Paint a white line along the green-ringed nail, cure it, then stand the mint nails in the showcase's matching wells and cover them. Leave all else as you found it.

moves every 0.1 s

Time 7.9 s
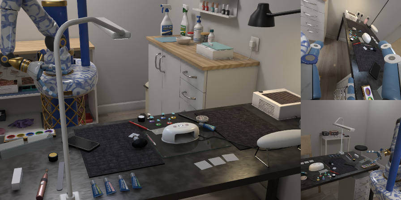C521 R395617633593537499496508400142t500418647i571541647m429541647e349518661

hold
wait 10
R499499497500497501500
R498498492501494503500
R496498487501490505500
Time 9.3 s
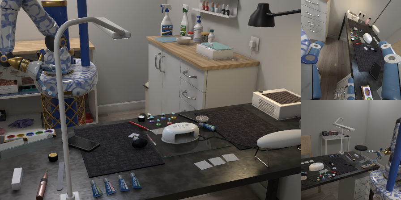C521 R394616632593538502499508400142t500418647i571541647m429541647e350518660

R495497483502487507500
R494495477502484510500
R493492471502483514500e510503490
R493489465502483518500e511503490
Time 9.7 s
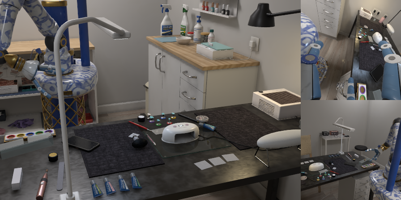C521 R391615623582551525521513403142t500418647i571541647m429541647e354519656

R493485459501484521500e515504489
R494480452498486525500e519504488
R496474448496490528500e520503489
R499468446493495529500e521503491
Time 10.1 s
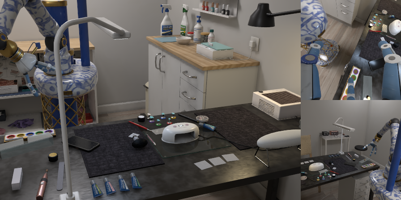C521 R387607603552576538533523409142t500418647i571541647m429541647e361521650

R503462446490499528500e521503492
R506457448487503526500e521503494
R507454453485506524500e520502495
R508454461485509520500e518502497
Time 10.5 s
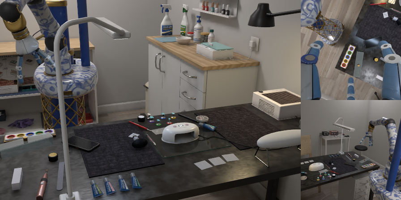C521 R387589580518596523521519404142t500418647i571541647m429541647e370523647

R508457468485510515500e516501498
R507462475487509511500e513501499
R506470483490507508500e510500499
R505480489493505505500e507499500
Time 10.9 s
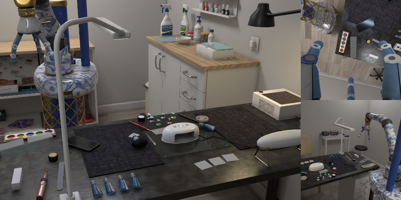C521 R389573569502600504506504400142t500418647i571541647m429541647e376524645

R502490495496503503500e503499501
Re501500501
hold
R500500500
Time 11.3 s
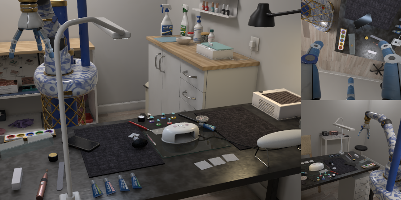C521 R390570567500600500503500400142t500418647i571541647m429541647e377524645

hold
R500501500
R500503500e500503501
R500507500e500507501
R500512500e499512500
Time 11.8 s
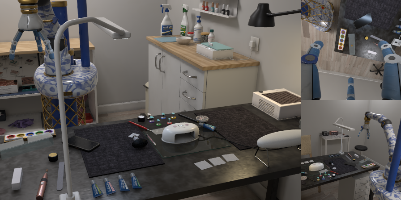C521 R390572567500600500503500400142t500418647i571541647m429541647e377525645

R500516500e499516500
R500520500e500518501
R500523500e500518502
R500522500e499518502
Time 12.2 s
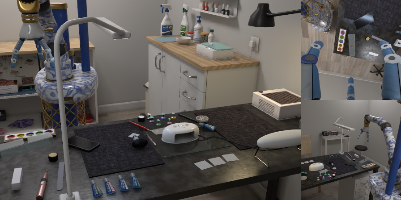C521 R390581567500600500503500400142t500418647i571541647m429541647e377533646

R499519500e499519501
R500519501e500519501
R500519501e500520501
R500520500e500521500
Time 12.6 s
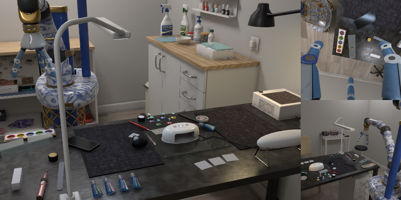C521 R390588567500600500503500400142t500418647i571541647m429541647e376541646

R500521500e500521500
R500520500e500521500
R500520500e500521500
R500520500e500520500
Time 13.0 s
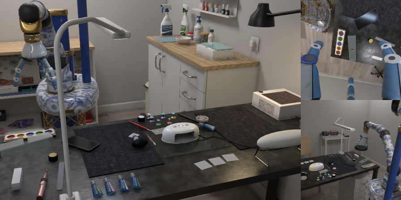C521 R390598567500600500503500400142t500418647i571541647m429541647e376550646

R500519500e500520500
R500520500e500520501
R500520500e500520501
R500519500e500520500
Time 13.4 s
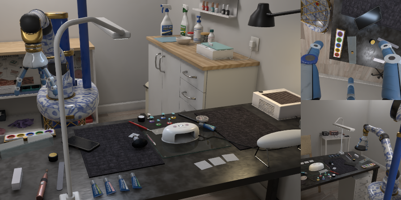C521 R390607567500600500503500400142t500418647i571541647m429541647e377559646

R500519500e500520500
R500519500e500520500
R500519500e500520500
R500520500e500519501
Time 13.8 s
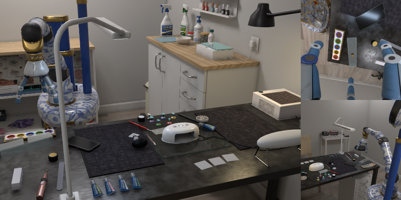C521 R390615567500600500503500400142t500418647i571541647m429541647e377567646

R500519500e500519501
R500519500e500519501
R500518500e500519500
R500518500e500519501
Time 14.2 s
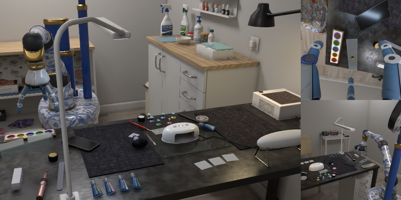C521 R390624567500600500503500400142t500418647i571541647m429541647e377575646

R500518500e500519501
R500518500e500519501
R499518500e500519500
R499519500e500519501
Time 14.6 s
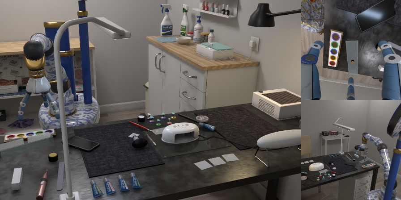C521 R390632567500600500503500400142t500418647i571541647m429541647e377583646

R500519500e500519501
R500518500e500519500
R500515500e500520500
R500512500e500520499
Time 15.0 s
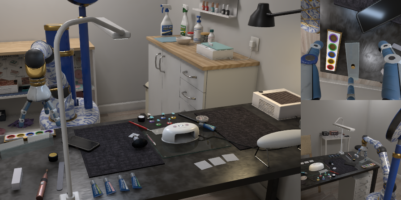C521 R390640567500600500503500400142t500418647i571541647m429541647e377592646

R500507500e500513500
R500503500e500505500
hold
hold
hold
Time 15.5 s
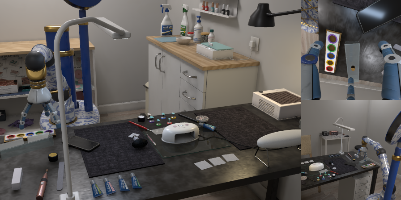C521 R390641567500600500503500400142t500418647i571541647m429541647e377595645

B502505502
B505513506
B509522510
B513531514
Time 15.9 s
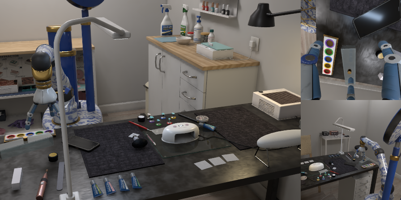C521 R398641567500600500505500400142t500418647i571541647m429541647e383595644

B516539518
B518546521
B521552524
B523558526
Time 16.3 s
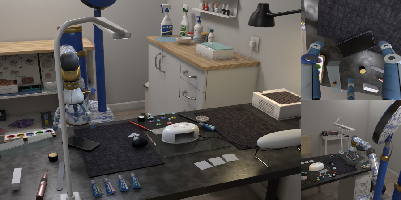C521 R427641565500600500511500401142t500418647i571541647m429541647e408595642

B524562528
B525564529
B525565529
B525564528
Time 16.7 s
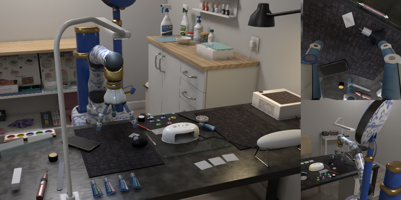C521 R469642566500600500519500402142t500418647i571541647m429541647e443595641

B524562528
B523558526
B521554524
B519547522
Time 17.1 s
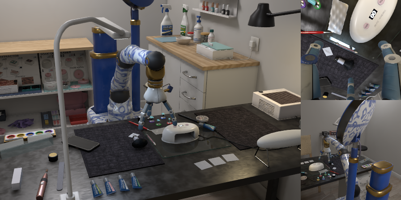C521 R507642570500600500527500404142t500418647i571541647m429541647e476595643

B516540518
B513532514
B509523511
B506514507
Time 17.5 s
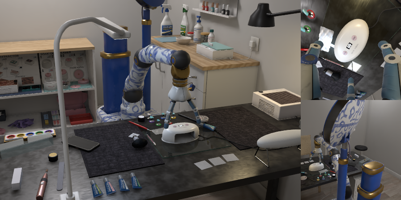C521 R529642574499600500531500405142t500418647i571541647m429541647e494595645

hold
R499500500
hold
hold
